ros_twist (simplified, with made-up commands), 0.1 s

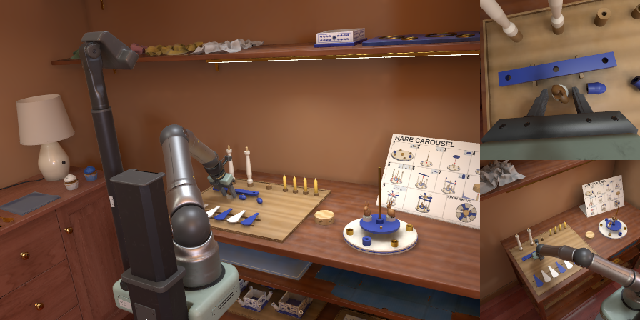R 688 316 808, 45 -3 -89, -9 -100 -1, 48. Camera -850 -786 1594, 79 53 -32, 52 -85 -10

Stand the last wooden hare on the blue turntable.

twist: {linear: {x: 0.001, y: -0.001, z: -0.008}, angular: {x: 0.00, y: 0.00, z: 0.00}}
gripper: {position: 0.048}
